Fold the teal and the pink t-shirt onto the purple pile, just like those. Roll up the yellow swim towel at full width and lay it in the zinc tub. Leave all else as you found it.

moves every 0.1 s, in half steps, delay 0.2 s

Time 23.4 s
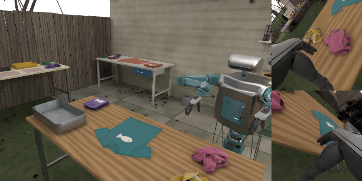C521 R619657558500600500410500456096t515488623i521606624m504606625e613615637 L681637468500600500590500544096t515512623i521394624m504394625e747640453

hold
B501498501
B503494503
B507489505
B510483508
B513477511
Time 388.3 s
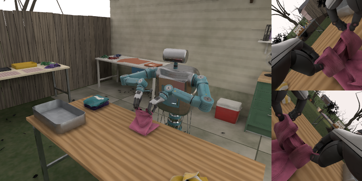C521 R510656571490596475463472411002t516540622i520557624m504556624e479627664 L537656549478596485580527553001t516460623i521443625m504444625e632630533

R530548538495500503500 L533548537496500505500e520534510
R527552535495500503500 L530552534496500505500e519538512
R524554530495500503500 L526554531496500505500e519538514
R521556527495500503500 L522556525497500503500e518538516
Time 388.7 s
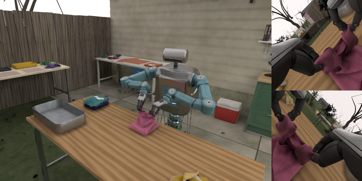C521 R517665580488595470464468413002t516540622i520557624m504556624e481634669 L544665557473595482579532552001t516460623i521443625m504444625e636637535

R520558525495500503500 L520558523497500503500e518538516
R517554520 L517554520e514532515
R512548514498500499500 L512548516499500502500e512528514
R508536509498500499500 L508536509499500502500e509520511
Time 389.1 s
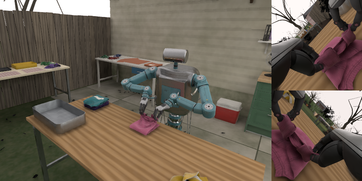C521 R522677585486593467464464414002t516540622i520557624m504556624e483642673 L549677563470593480578536551001t516460623i521443625m504444625e640644538

R504526507 L505526506e507512506
L503514503
R500504500
R500502500 L500500500
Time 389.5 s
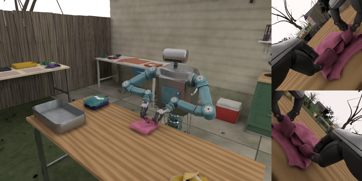C521 R523684587486593466464463414002t516540622i520557624m504556624e485645675 L550684564469593480577537551001t516460623i521443625m504444625e642647540

hold
hold
hold
R500500500499500502500
R498500499 L499498498
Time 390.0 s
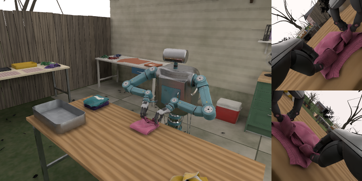C521 R523684587486593466464463414002t516540622i520557624m504556624e485645675 L551684564469593480578537551001t516460623i521443625m504444625e642647540

hold
hold
hold
R503504505 L505506506
R506508508 L508510509
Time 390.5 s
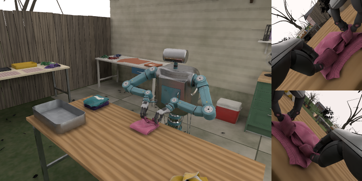C521 R523684587485593466465463414002t516540622i520557624m504556624e485646675 L550684564469593480578537551001t516460623i521443625m504444625e642647539

R507508511 L508508509
R506504508501500498500e498496499 L507502506
R505502506505500497500e497492497 L505500506503500497500t500495499i500505499m500502499
R503500503507500498500m500499500e497494495 L503500503504500495500t500502500i499500500m500499499
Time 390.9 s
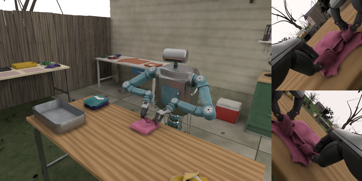C521 R524686589486593466464463414002t516540622i520557624m504556624e485646676 L552685566469593480578537551001t516460623i521443625m504444625e642648540

R501498502507500498500t500502499i500497499m500501500e497494495 L502500501504500493500t499508501i500496500m500495500
R501500502509500497500t499496501i501502500m500504501 L502500501505500491500t499506501i500497500m500497500
R501500502512500495500t499490502i501508501m500508501 L501500502507500490500t499510501i500492501m500493501
R505500506512500493500t499492502i500506501m500505501 L504500507508500488500t500504500i500496500m500497500
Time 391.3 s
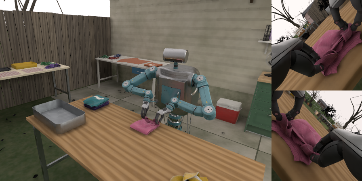C521 R525686589488595471464468412004t516539623i521557624m504558624e485645674 L553686566474595483579531552010t515465624i521441625m504440625e641647540

R511502512519500491500t500490501i500508501m500506500 L510504515511500483500t500506500i500494500m500494500
R521506521524500490500t500494500m500504500 L518504524514500479500
R527502529524500490500i500503500 L524502530514500479500
R526492531521500492500i500501500 L524494530512500481500t500502500i500498500m500498500
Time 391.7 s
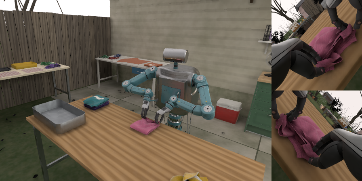C521 R527687593493598484462483409023t515528624i521566625m504565625e484643672 L555686570485598490582518554023t515472624i521434625m504434625e639646539

R512464514t500498500i500502500m500502500e492478477 L510466515508500488500t500502500i500498500m500498500e476480491
R496442493t500498500i500503500m500503500 L495442496t500503500i500498500m500498500e475466484
R485444479t500498500 L482444482m500498500
R479462473502500499500t500498500m500502500 L476462474i500498500m500498500
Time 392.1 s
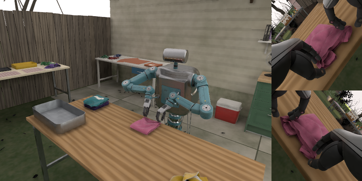C521 R530680596497600493462492408028t515526624i521568625m504568625e483639667 L558680573494600496583507555028t515474624i521432625m504432625e634643538

R472478462i500501500 L469476464i500499500
R462484451i500501500m500501500 L461484455t501501500i500499500
R456488445t500499500 L455488447
R453490442500500500500t500499500i500501500m500501500 L453492442501500498500t500502500i500499500m500499500
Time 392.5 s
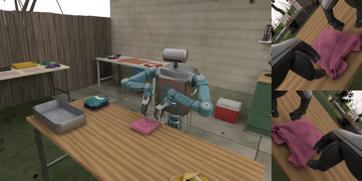C521 R524674588498600494462494408031t515524624i521570625m504570625e482635665 L552674566495600496583507555031t515476624i521430625m504430625e632638536

R453494440e499482481 L451494442e485480494
R455498441500500500500t500499500i500501500 L451498442i500499500e483482495
R456500445502500499500 L454500445500500500500
R457502448t500499500m500501500 L457502450502500499500t500501500i500499500m500499500
